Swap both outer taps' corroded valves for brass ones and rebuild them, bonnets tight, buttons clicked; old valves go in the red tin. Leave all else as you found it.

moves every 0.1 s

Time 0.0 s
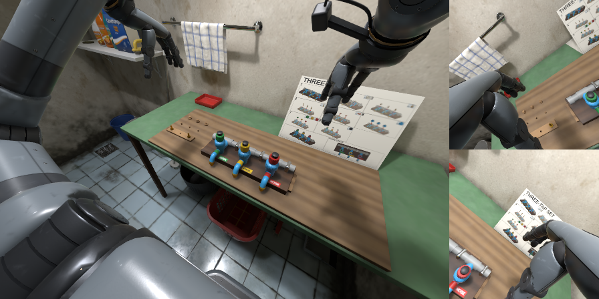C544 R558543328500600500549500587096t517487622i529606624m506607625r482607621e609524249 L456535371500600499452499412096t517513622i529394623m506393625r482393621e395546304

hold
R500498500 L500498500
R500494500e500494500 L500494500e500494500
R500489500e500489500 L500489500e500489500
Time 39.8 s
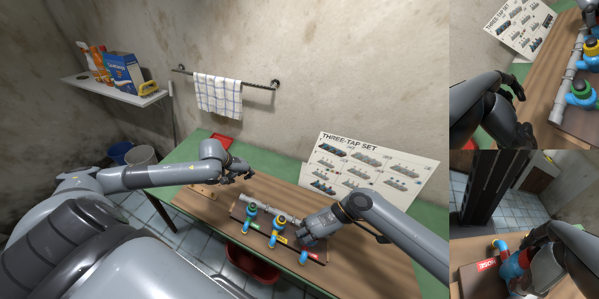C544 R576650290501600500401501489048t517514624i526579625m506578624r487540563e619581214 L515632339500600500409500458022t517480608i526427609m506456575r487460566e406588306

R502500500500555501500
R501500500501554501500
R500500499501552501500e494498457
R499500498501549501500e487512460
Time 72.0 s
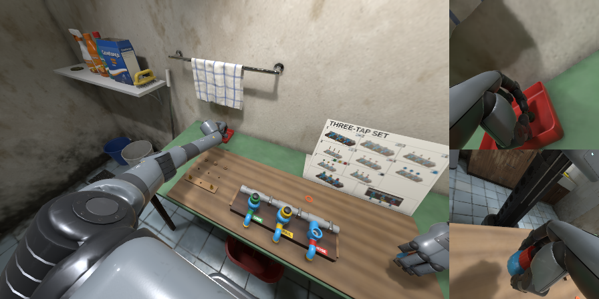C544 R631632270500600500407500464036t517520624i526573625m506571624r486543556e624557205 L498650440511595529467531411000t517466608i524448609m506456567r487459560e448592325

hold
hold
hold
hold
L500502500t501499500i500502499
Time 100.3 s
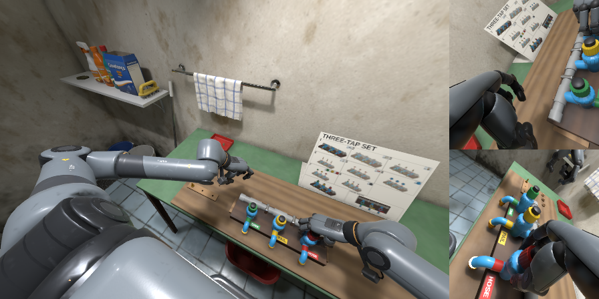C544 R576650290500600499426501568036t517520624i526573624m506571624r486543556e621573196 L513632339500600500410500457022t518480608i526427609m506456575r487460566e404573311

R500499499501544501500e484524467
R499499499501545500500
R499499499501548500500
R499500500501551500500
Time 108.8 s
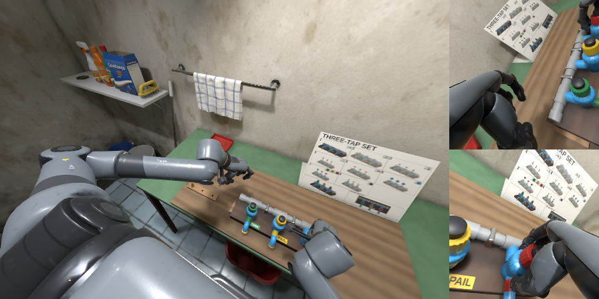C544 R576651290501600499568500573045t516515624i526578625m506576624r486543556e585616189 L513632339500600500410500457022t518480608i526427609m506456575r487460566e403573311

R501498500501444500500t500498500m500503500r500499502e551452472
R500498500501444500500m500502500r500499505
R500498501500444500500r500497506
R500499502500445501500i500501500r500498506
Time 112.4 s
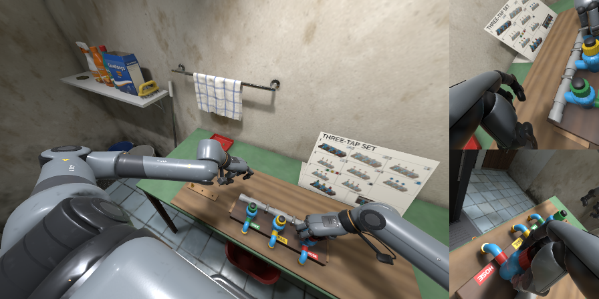C544 R576651290500600499404500529036t516521623i526574625m506572624r487540559e621575208 L513632339500600500410500457022t518480608i526427609m506456575r487460566e403573311

R501500499501550500500t503514497i499490498m500493498
R500500499501547501500t503512498i499492499m500494499e495499464
R500500498501545501500t502510499i499493499m500495499r500501499
R499500498501544501500t502509499m500496499e483526466
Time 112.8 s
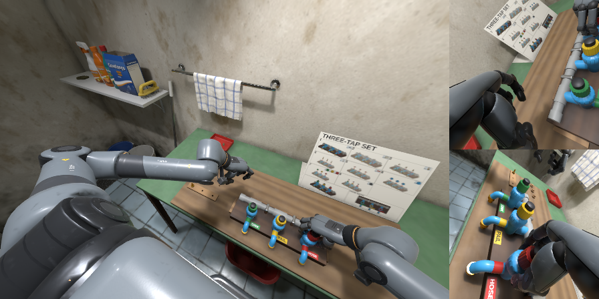C544 R576651290500600499446501584036t516521624i526575625m506572625r487542557e620574192 L513632339500600500410500457022t518480608i526427609m506456575r487460566e403573311

R498500498500545500500t502508499i499493499r500501499
R498501498500547500500t502507499i500495499m500497499
R498501499501551500500t502505499m500497499
R499501499501555499500t503505499i500496499m500498499r500500502
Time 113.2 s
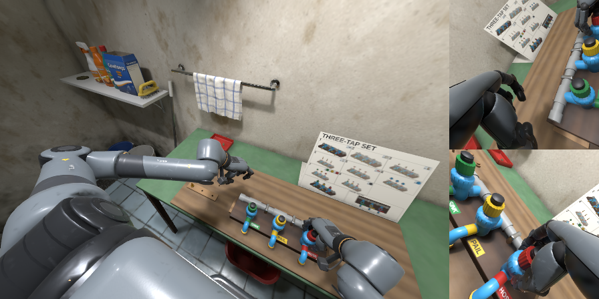C544 R576651290499600500516500599037t516520624i526574625m506572624r486542557e606594182 L513632339500600500410500457022t518480608i526427609m506456575r487460566e403573311

R499501499500556499500t503506499i500495499m500497499
R499501499500556499500t502510499i499493499m500496499e447552521
R499501500499556500500t502515497i499490498m500493498
R499501500499555500500t502519496i499489498m500492498r500500499
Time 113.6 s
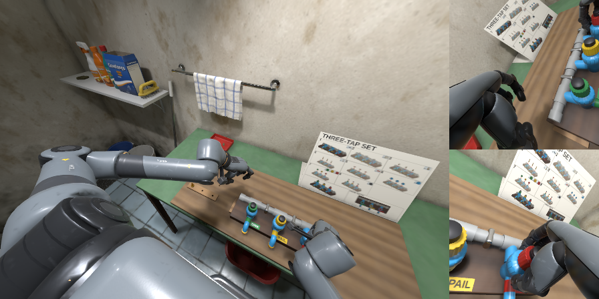C544 R576650290498600500584501555036t516520623i526574625m506571624r487542558e584617189 L513632339500600500410500457022t518480608i526427609m506456575r487460566e403573311

R498501500499546499500t502518496m500493498e458525537
R498501500499534499500t503516497i499491499m500495499r500500498
R499501500499519499500t503515498
Rt503513498i499492499m500495499
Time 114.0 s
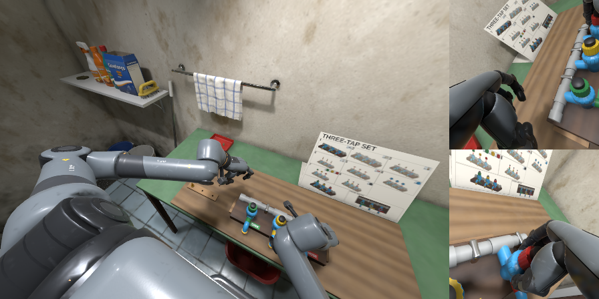C544 R576651290500600501599500515036t516520624i526574625m506571624r486542557e570625200 L513632339500600500410500457022t518480608i526427609m506456575r487460566e403573311

Rt503511498i499493498m500496499
Rt502509499i500495499m500498500r500501500
Rt502506499i500496499
R499501500499499500500t500502500i500498500m500499500r500500501
R500501501499497500500t499500500i500500501m500500499r500499500
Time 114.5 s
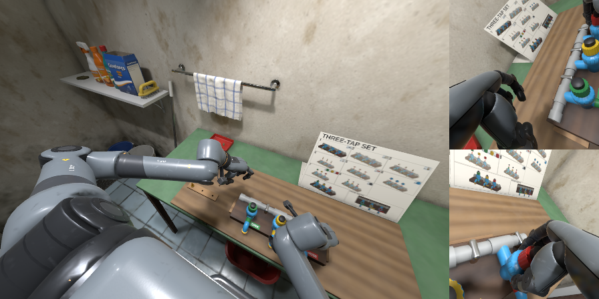C544 R576651290500600500599500515037t516519624i526574625m506571625r486543557e570625201 L513632339500600500410500457022t518480608i526427609m506456575r487460566e403573311

R500501501500493500500t500499500i500501500m500501500
R499501500500487500500t500499500i500502500m500502500
R500501500500476499500t500498500i500502500m500503500
R500500500500464499500t500495500i500505500m500506500r500500501e535482473
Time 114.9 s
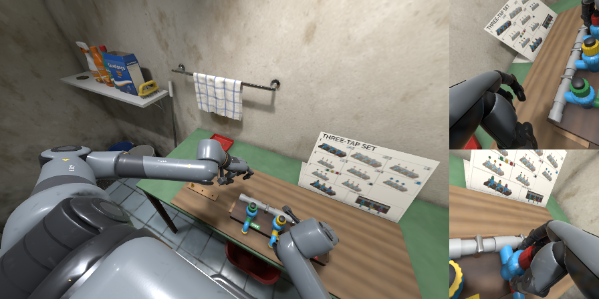C544 R576651290500600500593500536041t516517624i526576625m506574624r487542556e575623196 L513632339500600500410500457022t518480608i526427609m506456575r487460566e403573311

R500499499500454500500i500504500m500507500r500499505
R501499499500447500500t501498500i500502499m500504500r500498506
R501499500500444500500r500498506e552453472
R500498500500444500500r500499505
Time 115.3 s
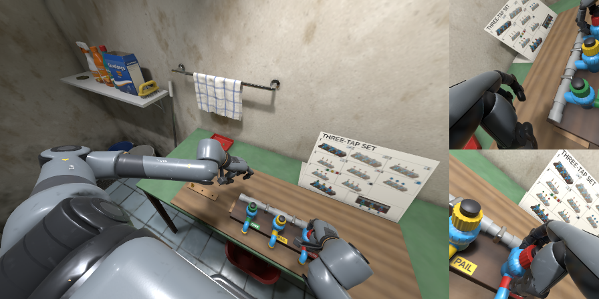C544 R576651290500600499553500585050t516514624i527580625m506579624r487540562e595607183 L513632339500600500410500457022t518480608i526427609m506456575r487460566e403573311

R500498501500444500500t500501500r500500504
R500499502501445500500
R501498502501449501500
R502498501500453501500
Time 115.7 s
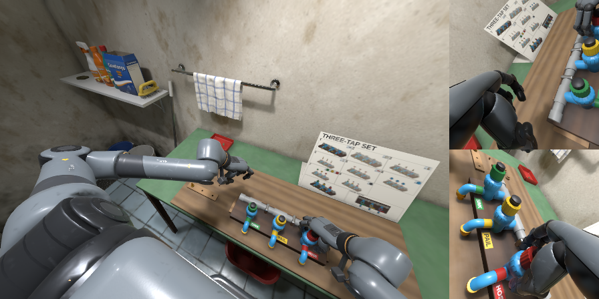C544 R575651290501600499465501594049t517514624i527579624m506579624r487540566e615583186 L513632339500600500410500457022t518480608i526427609m506456575r487460566e403573311

R503498501500456500500
R502499502500456500500
R500499502500455500500
R499498501500451500500
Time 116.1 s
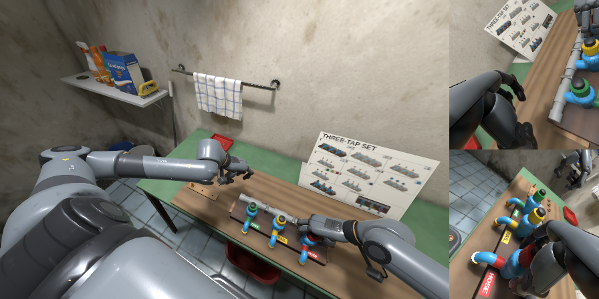C544 R576651290501600500415501553049t517514624i527579624m506579624r487540566e622571200 L513632339500600500410500457022t518480608i526427609m506456575r487460566e403573311

R498498501500446500500
R498499501499444500500
R498500501499443500500
R498499501499443500500
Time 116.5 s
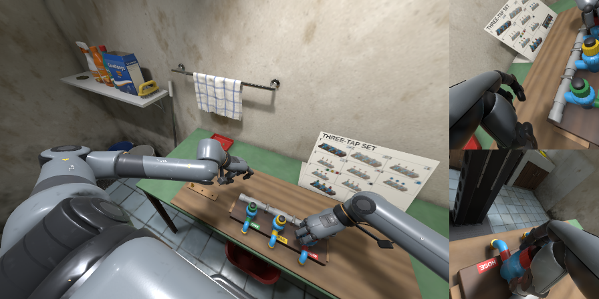C544 R576651290500600501403500475049t517514624i527579624m506579624r487540566e620577218 L513632339500600500410500457022t518480608i526427609m506456575r487460566e403573311

R498499500499444499500
R499500500499447498500
R499500500499452498500e489498535
R499499500499469499500
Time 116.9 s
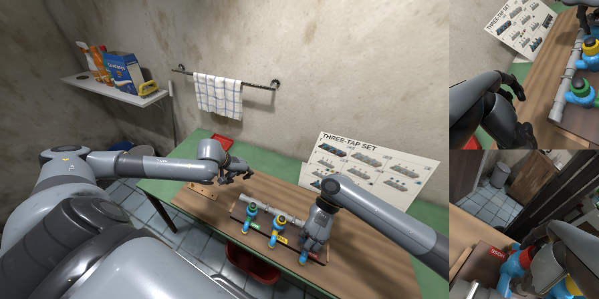C544 R576651290500600500448500415049t517514624i527579624m506579624r487540566e616579235 L513632339500600500410500457022t518480608i526427609m506456575r487460566e403573311

hold
hold
hold
Rt500505500i500495500m500495500
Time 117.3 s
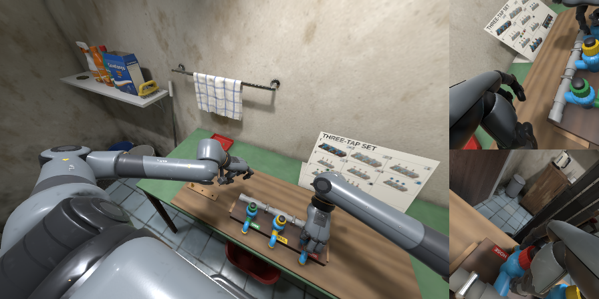C544 R576651290500600500457500410049t517514624i527579624m506579624r487540566e615578237 L513632339500600500410500457022t518480608i526427609m506456575r487460566e403573311

R500500500500502500500
R500500500500504500500t500505500m500495500
R500500500500507500500t500500499i500501500m500501500
R500500500500513500500t501505499i500499500m500499500
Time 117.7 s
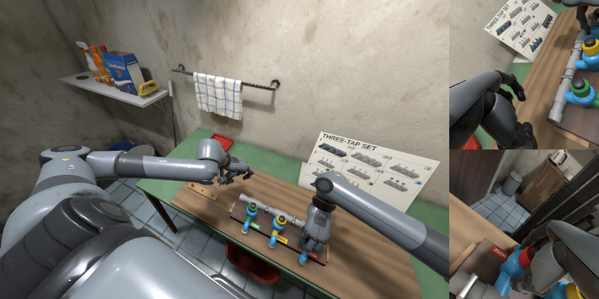C544 R576651290500600500452500412040t516518624i526575624m506574624r487540566e615578236 L513632339500600500410500457022t518480608i526427609m506456575r487460566e403573311

R500500500500520500500t501513498i500495500m500495499r500500497
R500500499500531501500t502519497i499491499m500491498
R501499499500541501500r500500497
R501499499500549501500t503520496i499489498m500492498r500500497
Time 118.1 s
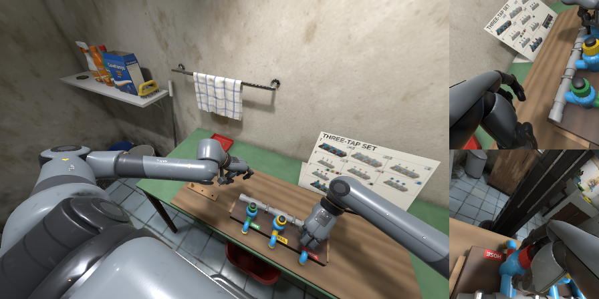C544 R576651290500600500419500442036t516521623i526575625m506572624r487540563e618579227 L513632339500600500410500457022t518480608i526427609m506456575r487460566e403573310

R501499499501554501500r500500497e511491455
R501499498501556501500t503518496r500500497
R501499498500555501500t503517496i499490498m500493498r500500497
R500500498500553501500t503515497i499491498m500494498
